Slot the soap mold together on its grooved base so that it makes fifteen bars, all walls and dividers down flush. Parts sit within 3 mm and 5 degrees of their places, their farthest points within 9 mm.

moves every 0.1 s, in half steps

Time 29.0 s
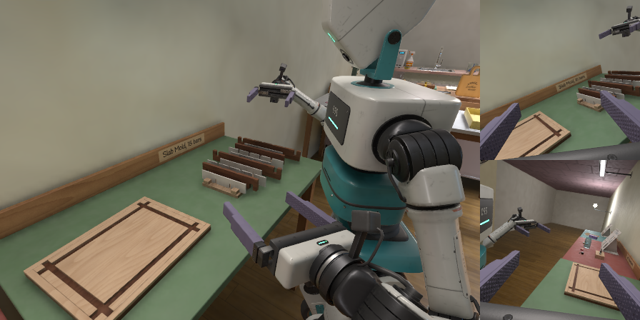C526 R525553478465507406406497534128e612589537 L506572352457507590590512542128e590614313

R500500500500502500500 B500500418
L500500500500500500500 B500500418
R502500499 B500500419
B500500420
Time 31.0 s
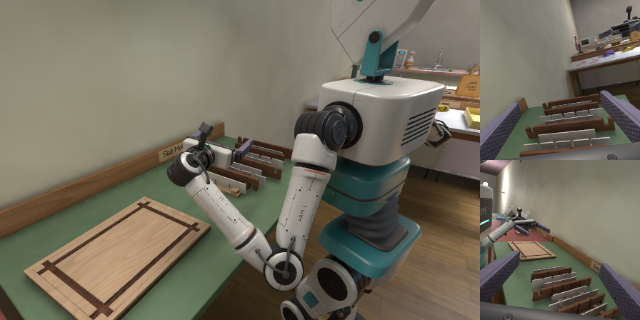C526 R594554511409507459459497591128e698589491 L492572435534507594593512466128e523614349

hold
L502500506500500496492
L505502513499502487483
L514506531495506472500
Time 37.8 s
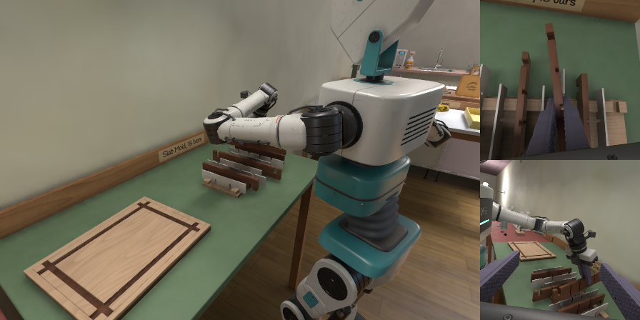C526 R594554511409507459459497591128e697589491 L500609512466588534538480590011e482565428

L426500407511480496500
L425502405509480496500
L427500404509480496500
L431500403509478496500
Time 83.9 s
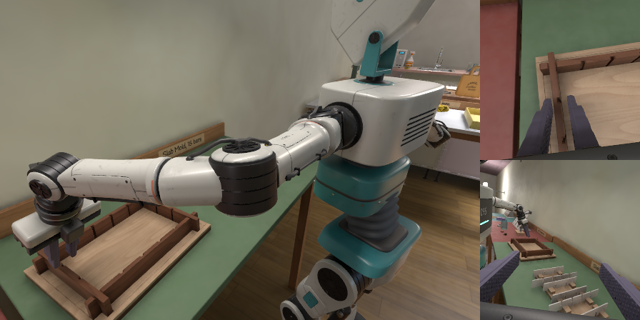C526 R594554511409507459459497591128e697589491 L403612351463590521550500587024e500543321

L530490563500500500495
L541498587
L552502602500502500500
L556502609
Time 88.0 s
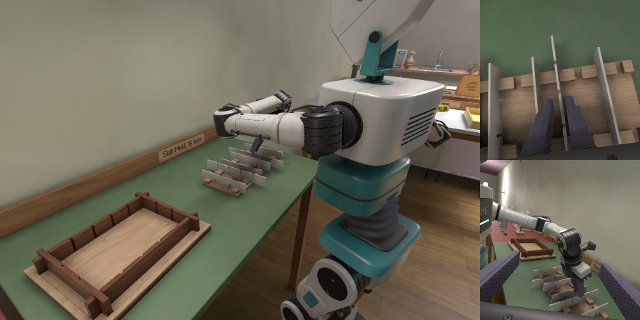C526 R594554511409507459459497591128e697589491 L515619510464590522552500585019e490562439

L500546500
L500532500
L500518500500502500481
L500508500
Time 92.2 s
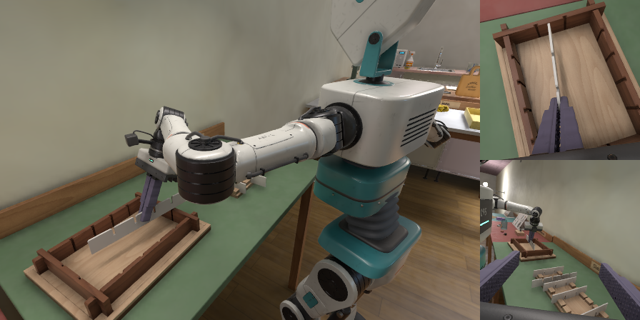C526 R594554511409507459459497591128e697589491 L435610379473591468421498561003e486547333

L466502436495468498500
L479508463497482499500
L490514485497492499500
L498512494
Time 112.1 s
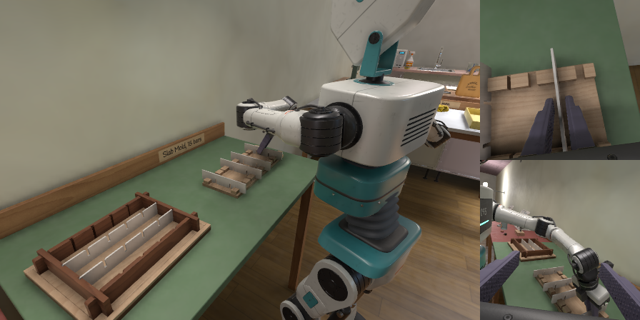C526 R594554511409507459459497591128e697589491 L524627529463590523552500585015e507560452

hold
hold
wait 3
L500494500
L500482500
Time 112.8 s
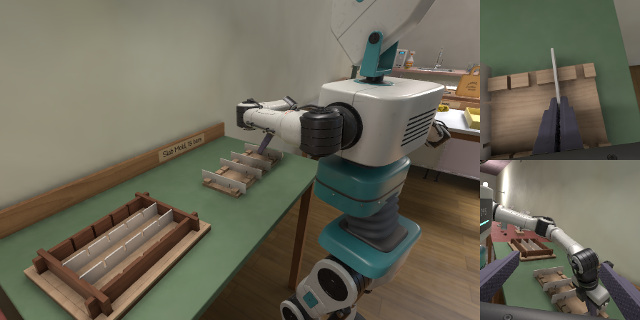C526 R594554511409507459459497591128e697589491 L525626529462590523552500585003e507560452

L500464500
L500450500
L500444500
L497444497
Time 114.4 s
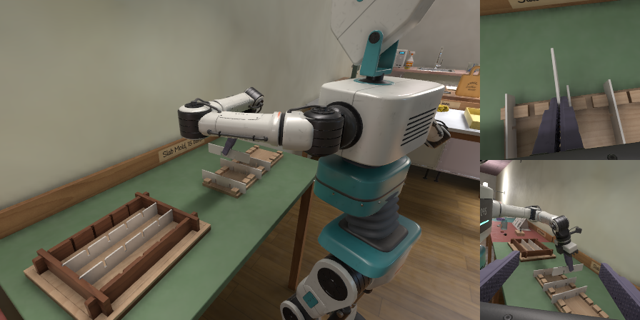C526 R594553511409507459459497591128e697589491 L483610485462590523552500585003e469551405

L425500405
L426500402
L430500401
L433500398500498500500
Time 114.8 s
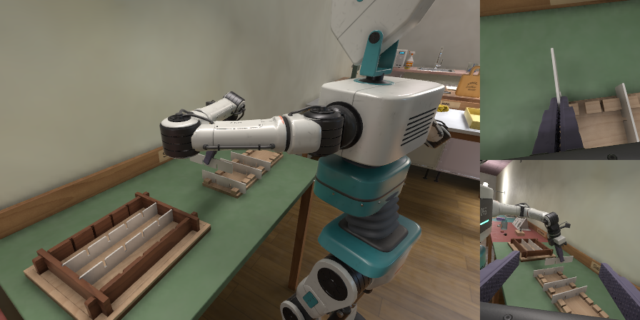C526 R594554511409507459459497591128e697589491 L466610464462590523552500586003e467551377

L437500396
L439500395
L441500395
L440500393498498501500
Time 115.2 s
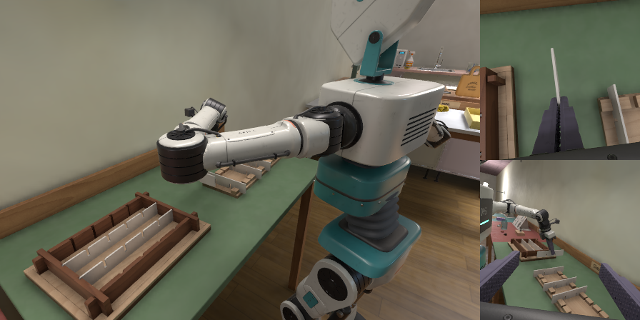C526 R594554511409507459458497591128e697589491 L453610440462590523551500586003e475550350

L444500391
L445500390
L447500390500498500500e569492419
L448500392e567498430
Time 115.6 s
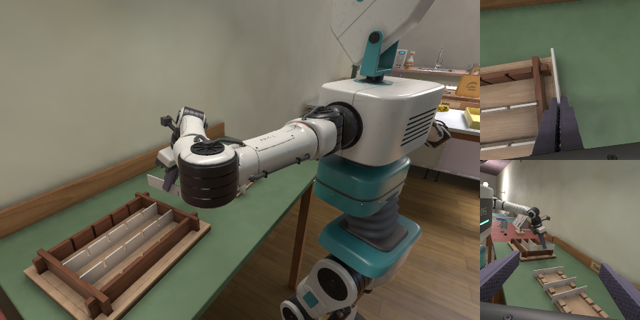C526 R594554511409507459458497591128e697589491 L441610416462590522550500586003e489547330

L454500402
L462502416
L475508443
L487510468
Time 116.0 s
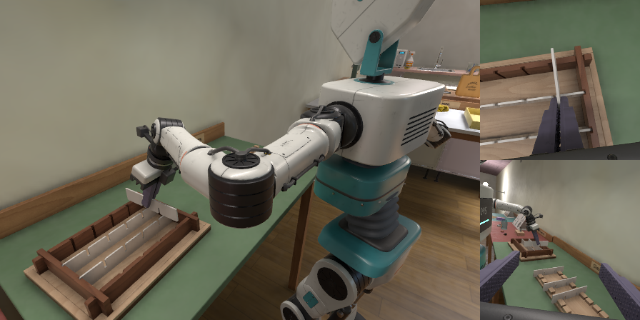C526 R594554511409507459459497591128e697589491 L433611398462590522550500586003e500547321

L495512487
L499510496
L500506500
hold
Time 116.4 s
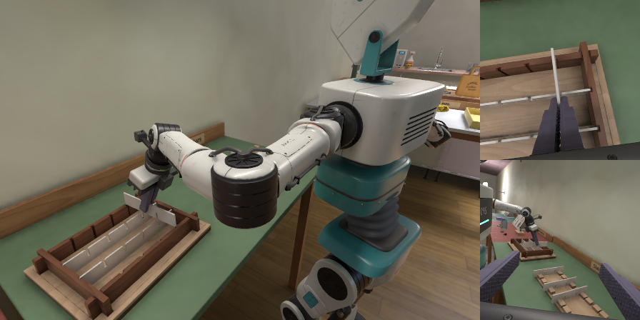C526 R594554511409507459459497591128e697589491 L432613397462590522550500587003e500546320

hold
hold
L499504503
L498510501
L500512500
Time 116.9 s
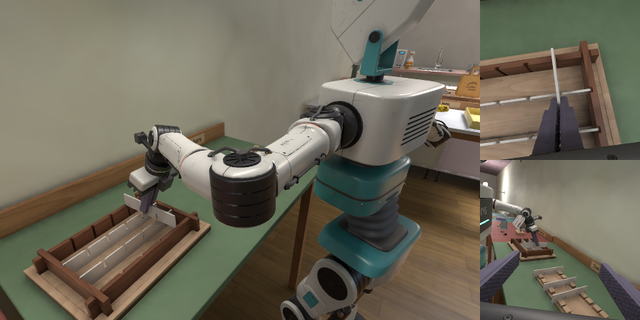C526 R594554511409507459459497591128e697589491 L432615397462590522550500587003e500546321

L500510500
L502512499
L502518499
L498502501
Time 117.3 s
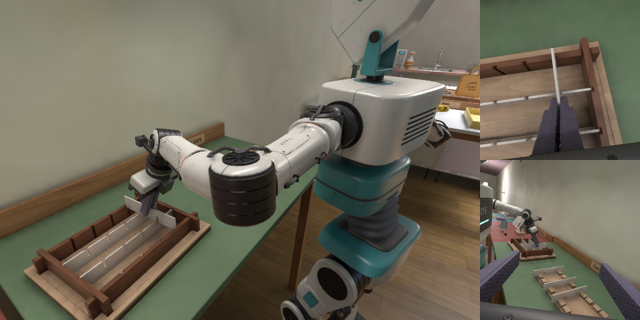C526 R594554511409507459459497591128e697589491 L432617397462590522550500587003e500546321

L500488500
hold
L500500500
hold
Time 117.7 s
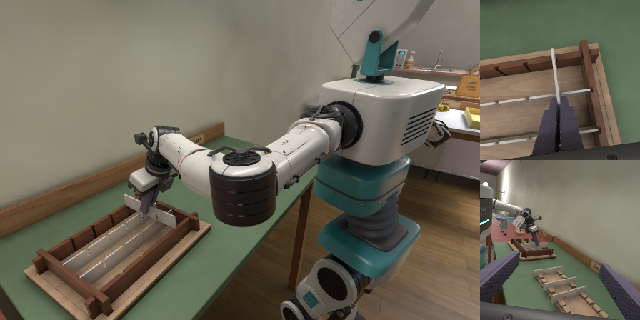C526 R594554511409507459459497591128e697589491 L432615397462590522550500587003e500546321

hold
hold
L502502499501500502500
L503504497
L503506497
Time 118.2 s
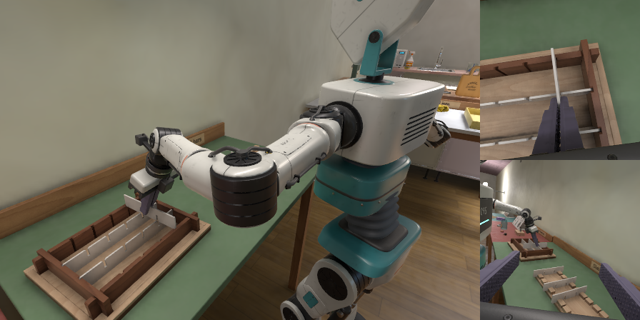C526 R594554511409507459459497591128e697589491 L432615397461589522550500587003e500546320

L503506497
L504508499
L502510499
L500510500
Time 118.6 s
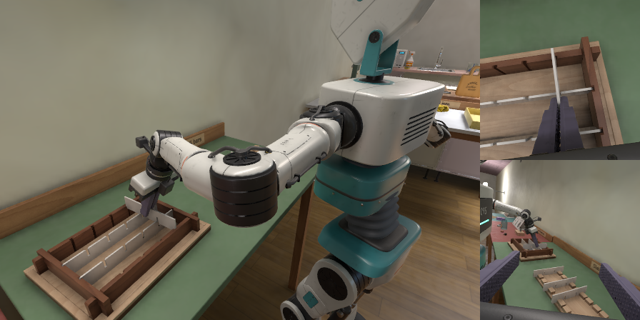C526 R594554511409507459459497591128e697589491 L432617397461589522550500587003e500546320

L500512500
L500512500
L502512499
L502510499
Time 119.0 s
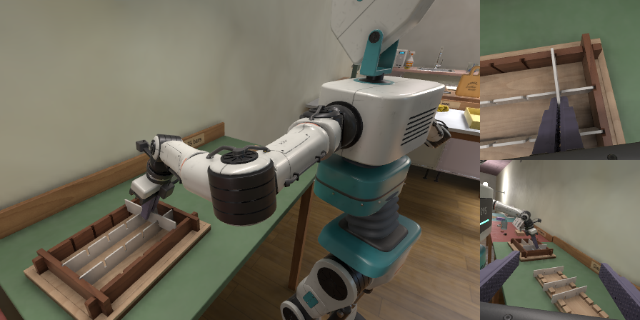C526 R594554511409507459459497591128e697589491 L432620397461589522550500587003e500546321

L502510499
L502512499
L502512499
L502510499
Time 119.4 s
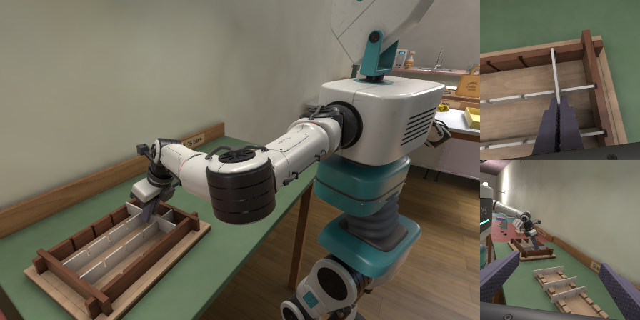C526 R594554511409507459459497591128e697589491 L432622397461589522550500587003e499546321

L502510499
L502512499
L502512499
L502510499
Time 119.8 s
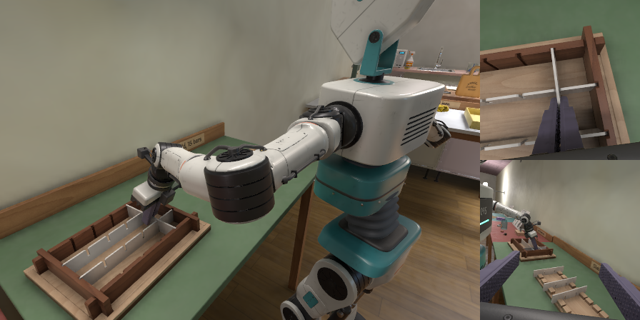C526 R594554511409507459459497591128e697589491 L432625397462590522550500587003e499546322

L502508499
hold
hold
L502504499500500500513
L500502500
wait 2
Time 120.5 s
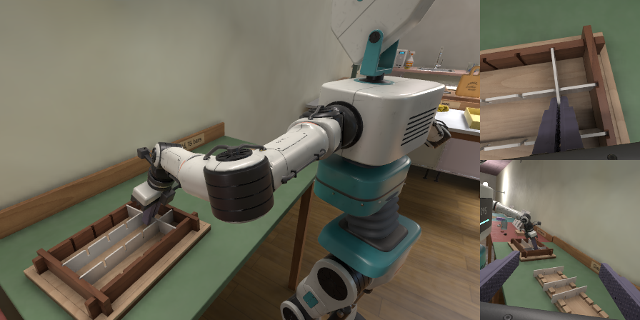C526 R594554511409507459459497591128e697589491 L432625397462590522550500587003e499546322

hold
hold
hold
hold
L500492500
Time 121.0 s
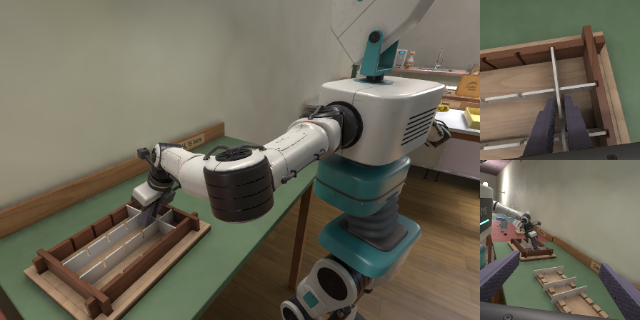C526 R594553511409507459459497591128e697589491 L432625397462590522550500587016e499546322

L500482500
L500464500
L501450502
L504450505
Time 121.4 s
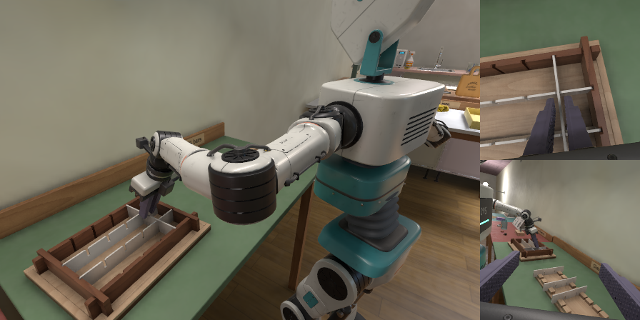C526 R594553511409507459459497591128e697589491 L432616397461590522550500587016e500545321

L506458515
L514474540e481508512
L527492567500500500503e465510525
L538500588e447510540
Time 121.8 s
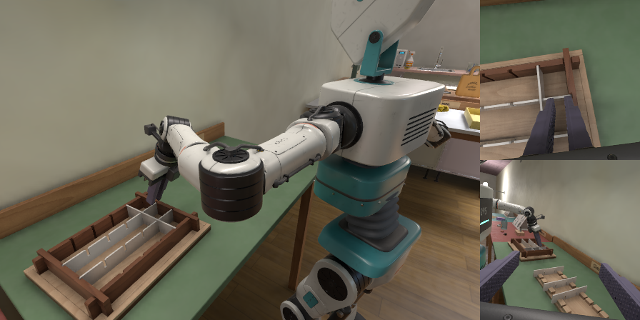C526 R594554511409507459459497591128e697589491 L436612407461590522550500587016e496546324

L544502605
L549502612500502500500
L553504610
L556500609
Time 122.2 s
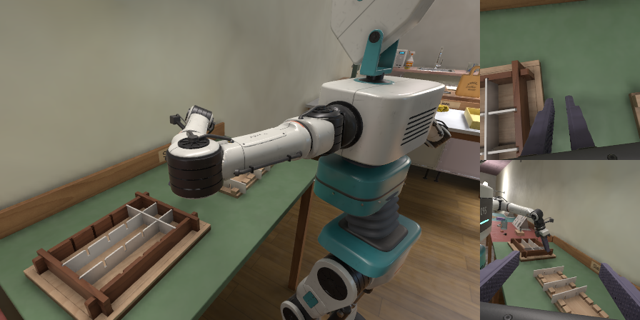C526 R594554511409507459459497591128e697589491 L447612432462590522551500586019e481549339

L560500607
L561502605
L564502601499502498500e457504612
L569502597e468506620
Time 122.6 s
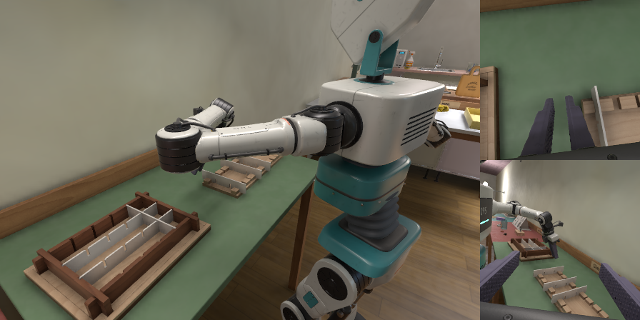C526 R594554511409507459459497591128e697589491 L461612454462590522551501586019e470551363

L571500597e478504623
L577502594
L580500593
L585502589
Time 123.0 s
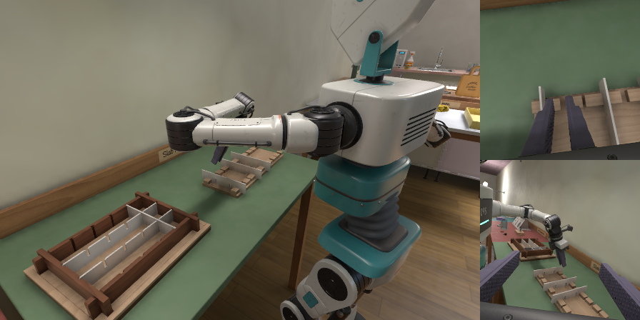C526 R594553511409507459459497591128e697589491 L478613475462590522551501586019e467552391

L587502588502502499500
L591500587
L591500582
L586502575500502500500e546498600
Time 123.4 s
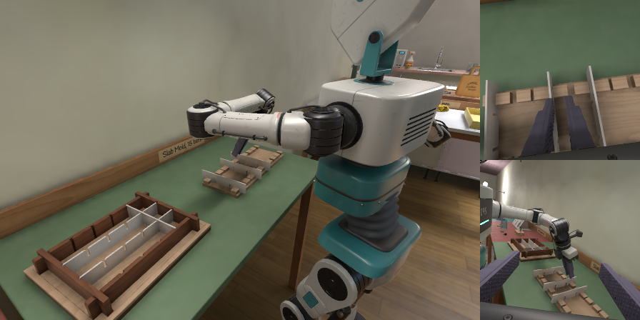C526 R594553511409507459459497591128e697589491 L498613493463590522552500586019e474554417

L575502565
L553500546
L530500527
L512500513
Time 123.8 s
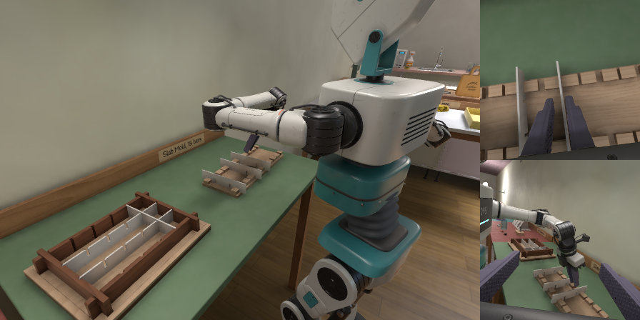C526 R594554511409507459459497591128e697589491 L508613502463590522552501585019e483554431

hold
hold
L500500500
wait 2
L500506500499500498500
L500514500
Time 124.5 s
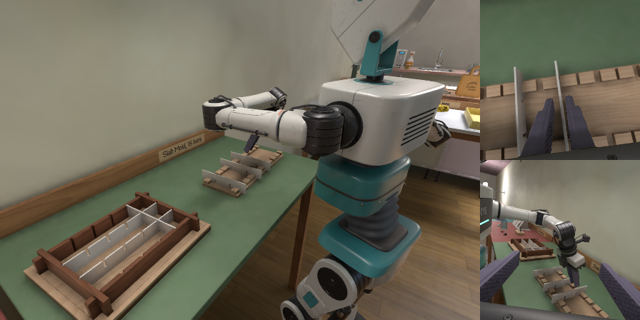C526 R594554511409507459459497591128e697589491 L508613502463590522552500585019e483554431

L500530500
L500544500
L500550500
L500546500
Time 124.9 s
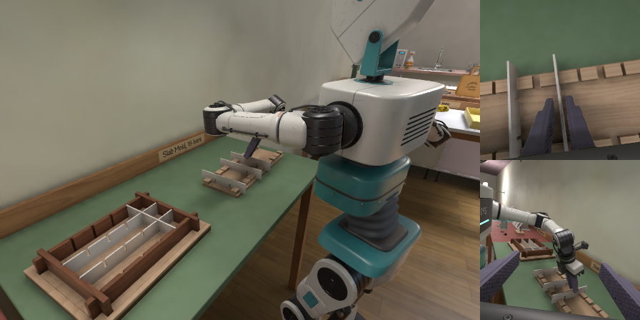C526 R594554511409507459459497591128e697589491 L508622502464591522552500585019e483558431

L500532500
L501516502500500500481
L500508500
hold
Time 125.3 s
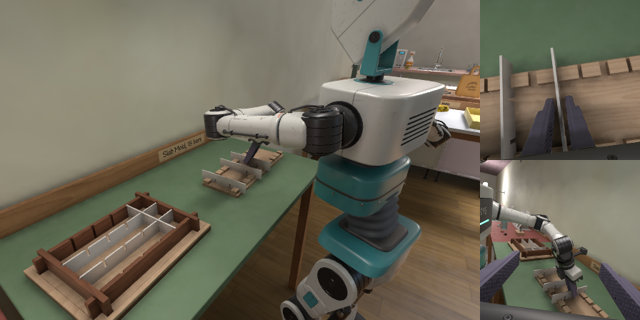C526 R594554511409507459459497591128e697589491 L508627502464591522552500585019e483561431

hold
hold
hold
L500500500
hold
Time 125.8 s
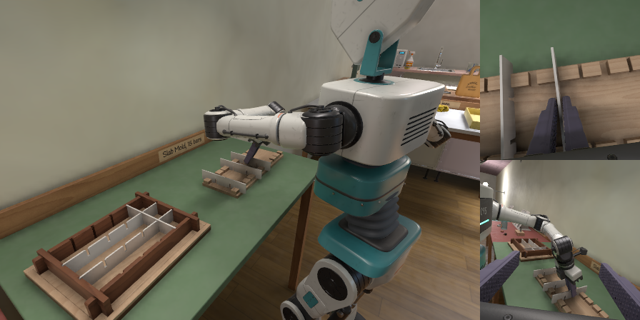C526 R594554511409507459459497591128e697589491 L508627502464591522552500585003e483561431

hold
hold
L500492500
L500482500
L500466500
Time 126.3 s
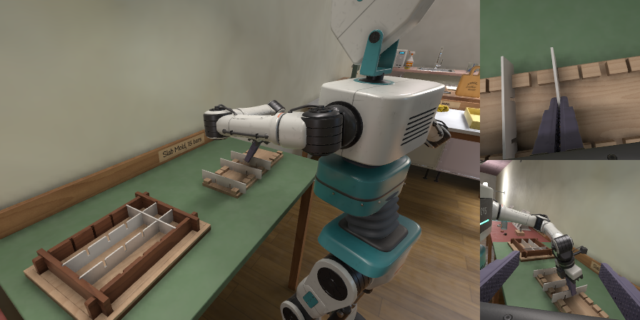C526 R594554511409507459459497591128e697589491 L508625502464591522552500585003e483560431

L500450500
L500442500
L497446497
L489460489
